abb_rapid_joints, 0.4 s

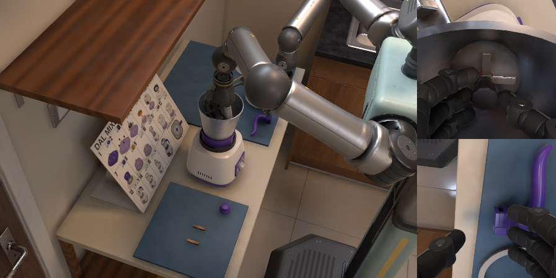R joints 105 48 -124 128 -67 -6 154, 397 -236 92, 0 -1 -100, 98 20 0, 41, tips 0 -30 145, 23 29 147, 0 29 147, -23 29 146. L joints 119 11 -116 92 -69 28 129, 544 39 249, 0 0 -100, -77 64 0, 22, tips 0 19 144, 23 -16 146, 0 -21 147, -23 -18 146. Torso joints 814. Base. Camera 289 1053 1291, 18 -65 -74, -95 -32 5
T_ROB_R: MoveAbsJ [105.5,48.3,-123.7,128.3,-66.8,-5.6,154.5], vmax, fine, tool0;
T_ROB_R: g_MoveTo 41.5;
T_ROB_R: Set_thumb [0.0,-30.4,144.9];
T_ROB_R: Set_index [23.0,29.0,146.6];
T_ROB_R: Set_middle [0.0,28.8,146.8];
T_ROB_R: Set_ring [-23.0,28.8,146.4];
T_ROB_L: MoveAbsJ [119.2,11.3,-116.1,91.7,-69.1,27.5,129.5], vmax, fine, tool0;
T_ROB_L: g_MoveTo 22.2;
T_ROB_L: Set_thumb [0.0,19.0,144.3];
T_ROB_L: Set_index [23.0,-16.4,145.9];
T_ROB_L: Set_middle [0.0,-20.9,146.7];
T_ROB_L: Set_ring [-23.0,-17.6,145.6];
Set_torso [814.3];
Set_base [0.0,0.0,0.0];

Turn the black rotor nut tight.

T_ROB_R: g_MoveTo 41.6;
T_ROB_R: Set_thumb [0.0,-31.0,144.9];
T_ROB_R: Set_index [23.0,29.1,146.5];
T_ROB_R: Set_middle [0.0,28.9,146.8];
T_ROB_R: Set_ring [-23.0,28.9,146.3];
T_ROB_L: MoveAbsJ [124.8,8.7,-124.8,93.3,-59.1,32.4,80.1], vmax, fine, tool0;
T_ROB_L: g_MoveTo 6.5;
T_ROB_L: Set_thumb [0.0,10.7,141.6];
T_ROB_L: Set_index [23.0,-13.6,145.2];
T_ROB_L: Set_middle [0.0,-11.3,143.9];
T_ROB_L: Set_ring [-23.0,-13.5,144.7];
Set_base [-0.1,-0.1,0.0];
